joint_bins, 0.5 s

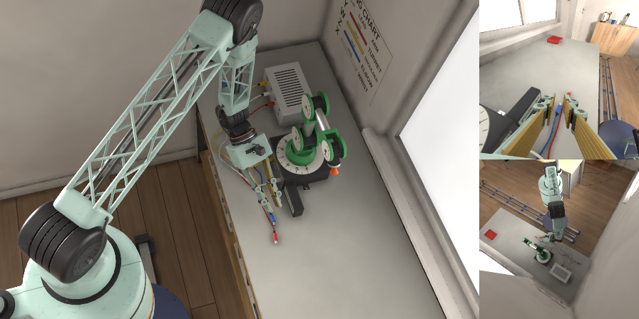R joints 51 70 111 111 -50 2, 193 -591 92, -74 -22 -63, -28 96 -1, 23. Torso joints 351. Base. Camera -437 -209 1718, 44 -17 -88, -28 -96 5

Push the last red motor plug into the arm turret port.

149 132 99 194 115 101 33 128 128 128 128
